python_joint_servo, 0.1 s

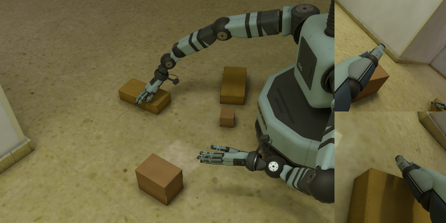R joints 85 18 -7 36 -24 -18 -16, 650 -342 48, -9 -4 -100, 96 25 -9, 25, tips 46 87 62, 22 120 81, 4 129 85, -14 121 83. L joints 73 59 38 125 -65 14 -42, 431 127 216, 34 -93 -8, -94 -35 3, 25, tips 47 -87 62, 22 -120 81, 4 -129 85, -15 -122 82. Torso joints 21. Camera 587 1029 1176, 1 -75 -66, -99 6 -8
right.servo_j([1.488, 0.311, -0.121, 0.629, -0.421, -0.319, -0.279])
right.gripper.move(0.025)
right.move_thumb(0.046, 0.087, 0.062)
right.move_index(0.022, 0.120, 0.081)
right.move_middle(0.004, 0.129, 0.085)
right.move_ring(-0.014, 0.121, 0.083)
left.servo_j([1.268, 1.035, 0.662, 2.177, -1.137, 0.236, -0.729])
left.gripper.move(0.025)
left.move_thumb(0.047, -0.087, 0.062)
left.move_index(0.022, -0.120, 0.081)
left.move_middle(0.004, -0.129, 0.085)
left.move_ring(-0.015, -0.122, 0.082)
torso.move(0.021)

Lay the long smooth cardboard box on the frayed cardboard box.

right.servo_j([1.488, 0.311, -0.121, 0.631, -0.420, -0.325, -0.277])
right.move_ring(-0.016, 0.122, 0.080)
left.move_middle(0.003, -0.128, 0.085)
